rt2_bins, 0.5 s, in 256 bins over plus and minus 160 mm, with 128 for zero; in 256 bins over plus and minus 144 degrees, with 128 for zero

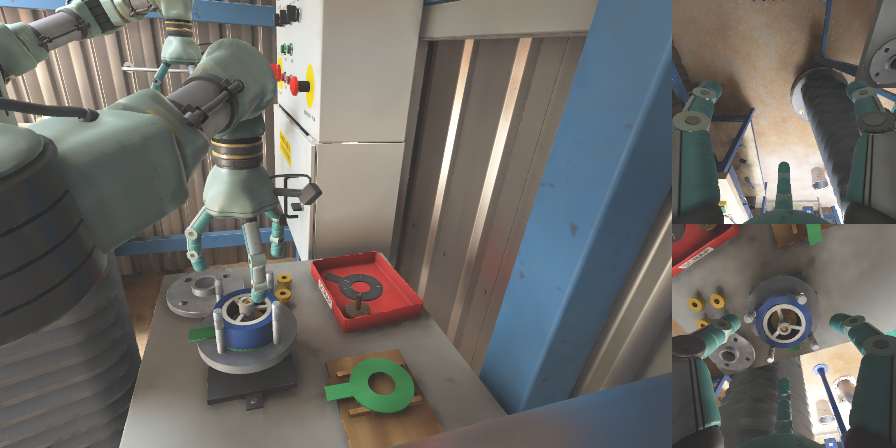R 369 -366 187, 0 0 -100, -92 -40 0, 111, tips 0 -62 147, 55 32 146, -56 32 147. L 438 221 329, 0 0 -100, 21 -98 0, 142, tips 0 82 147, 71 -41 147, -71 -41 147. Base. Camera 235 -782 462, 51 74 -43, 84 -54 5

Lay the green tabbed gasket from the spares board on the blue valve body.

0 183 72 108 128 128 113 55 128 128 128 128 128 128 128 128 128 128 128 128 128 128 128 0 128 128 128 128 128 128 128 128 128 128 128 128
